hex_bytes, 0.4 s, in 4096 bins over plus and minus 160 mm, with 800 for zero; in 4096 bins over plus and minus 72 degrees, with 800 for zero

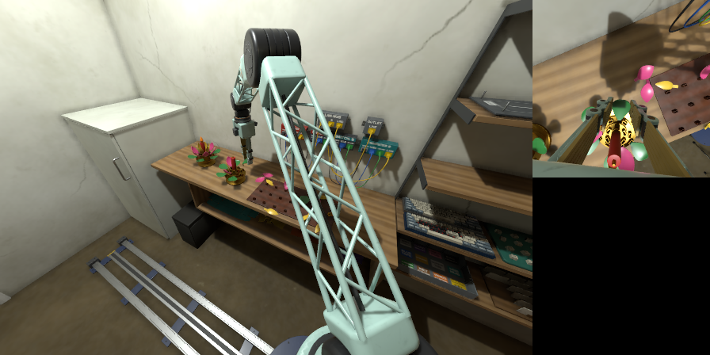R -112 559 942, 5 100 2, 51 -1 -86, 41. Base. Head -20 37. Camera 682, 0 60 80, 100 0 0

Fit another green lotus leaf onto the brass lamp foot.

7ED7EF8AB800800800C7A800800800800800
